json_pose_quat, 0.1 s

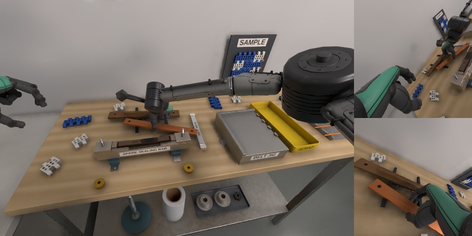R 626 -44 878, 2 8 -100, 94 -33 -1, 26, tips 16 26 124, 23 67 125, 6 66 126, -10 42 57, -22 42 51. L 534 271 1047, 30 -18 -94, -81 47 -35, 50, tips 15 -14 124, 24 -79 125, 6 -80 126, -10 -40 66, -21 -39 59. Base. Head -12 31. Camera 148 -18 1299, 76 -17 -63, -20 -98 3
{"right": {"position": [0.626, -0.044, 0.878], "rotation": [0.028, -0.815, -0.577, -0.034], "gripper": 0.026, "thumb": [0.016, 0.026, 0.124], "index": [0.023, 0.067, 0.125], "middle": [0.006, 0.066, 0.126], "ring": [-0.010, 0.042, 0.057], "little": [-0.022, 0.042, 0.051]}, "left": {"position": [0.534, 0.271, 1.047], "rotation": [0.089, -0.491, 0.853, -0.154], "gripper": 0.050, "thumb": [0.015, -0.014, 0.124], "index": [0.024, -0.079, 0.125], "middle": [0.006, -0.080, 0.126], "ring": [-0.010, -0.040, 0.066], "little": [-0.021, -0.039, 0.059]}, "base": [0.000, 0.000, 0.000], "head": [-0.202, 0.549]}

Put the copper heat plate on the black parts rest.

{"right": {"position": [0.627, -0.037, 0.878], "rotation": [0.029, -0.803, -0.595, -0.034], "gripper": 0.011, "thumb": [0.019, 0.063, 0.109], "index": [0.021, 0.048, 0.119], "middle": [0.005, 0.046, 0.116], "ring": [-0.010, 0.042, 0.056]}, "left": {"position": [0.533, 0.271, 1.048], "middle": [0.006, -0.080, 0.125], "ring": [-0.010, -0.040, 0.065]}}
